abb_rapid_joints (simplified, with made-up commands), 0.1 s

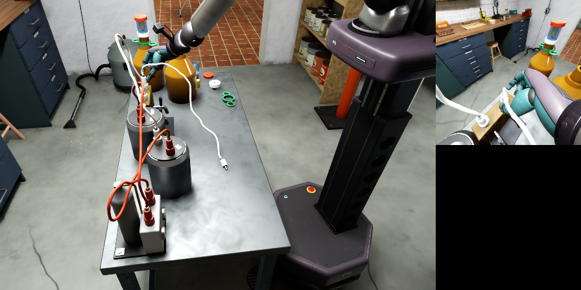R joints 11 72 -27 76 -15 -15 95, 686 -331 220, 58 14 -80, 25 -97 1, 22, tips 15 21 124, 15 73 126, 6 44 72, -10 41 62, -22 40 57. Torso joints 896. Base. Camera 754 671 726, -24 -72 -65, -95 32 0
MoveAbsJ [11.5,72.1,-27.1,76.5,-15.0,-15.1,95.5], v10, fine, tool0;
g_MoveTo 22.2;
Set_thumb [15.2,21.1,124.4];
Set_index [15.1,72.8,125.6];
Set_middle [6.5,43.6,72.2];
Set_ring [-10.0,41.0,62.4];
Set_little [-22.0,40.0,56.7];
Set_torso [896.2];
Set_base [0.0,0.0,0.0];

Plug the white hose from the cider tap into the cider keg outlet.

MoveAbsJ [12.1,68.8,-26.8,79.7,-17.5,-15.8,96.0], v150, fine, tool0;
g_MoveTo 22.4;
Set_thumb [15.0,21.2,124.4];
Set_index [15.0,72.6,125.6];
Set_middle [6.5,43.6,74.2];
Set_ring [-10.0,40.7,64.2];
Set_little [-21.0,39.7,58.5];
